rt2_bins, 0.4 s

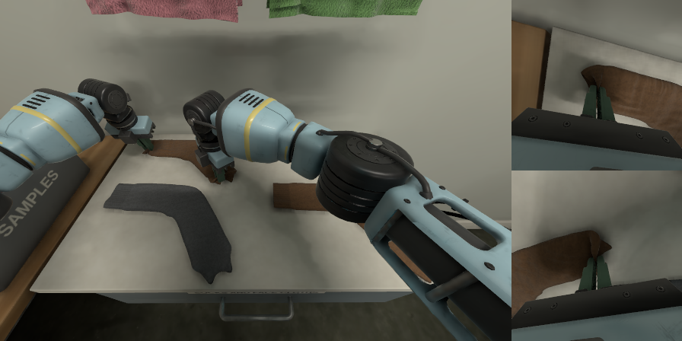R 580 104 794, 0 1 -100, -80 -60 -1, 5. L 708 358 796, 26 -1 -97, 2 -100 1, 4. Base. Head 0 48. Camera 219 0 1220, 67 0 -74, 0 -100 0

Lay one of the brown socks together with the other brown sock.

0 125 127 143 127 129 128 255 124 126 142 128 129 128 255 128 128 128 128 128
